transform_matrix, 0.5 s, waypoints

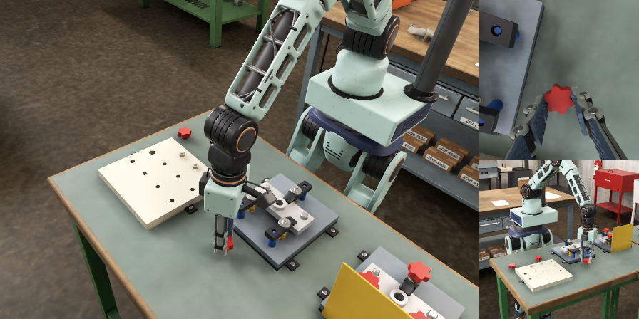R 561 77 903, 0 0 -100, 85 52 0, 34. Base. Camera 907 434 1543, -55 -53 -65, -73 68 7
matrix: -0.524 0.851 0.003 0.561 0.851 0.524 0.002 0.077 0.000 0.004 -1.000 0.903; gripper: 0.034
base: 0.000 0.000 0.000

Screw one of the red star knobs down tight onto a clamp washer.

matrix: -0.916 0.400 -0.001 0.536 0.400 0.916 -0.003 0.069 -0.001 -0.003 -1.000 0.970; gripper: 0.000
